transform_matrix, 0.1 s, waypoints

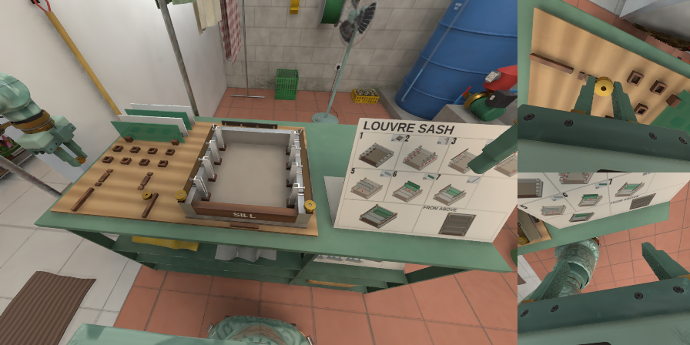R 402 -363 1058, -1 -1 -100, -1 -100 1, 110. L 525 610 856, 1 -1 -100, 99 17 1, 26. Base. Head 5 50. Camera 198 7 1244, 64 6 -77, 9 -100 0
right matrix: 1.000 -0.007 -0.007 0.402 -0.007 -1.000 -0.007 -0.363 -0.007 0.007 -1.000 1.058; gripper: 0.110
left matrix: -0.170 0.985 0.013 0.525 0.985 0.170 -0.006 0.610 -0.008 0.012 -1.000 0.856; gripper: 0.026
base: 0.000 0.000 0.000
head: 0.094 0.871

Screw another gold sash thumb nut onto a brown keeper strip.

right matrix: 1.000 0.000 0.001 0.402 0.000 -1.000 0.000 -0.364 0.001 0.000 -1.000 1.058
left matrix: -0.155 0.988 0.009 0.525 0.988 0.155 -0.002 0.610 -0.003 0.009 -1.000 0.887; gripper: 0.000
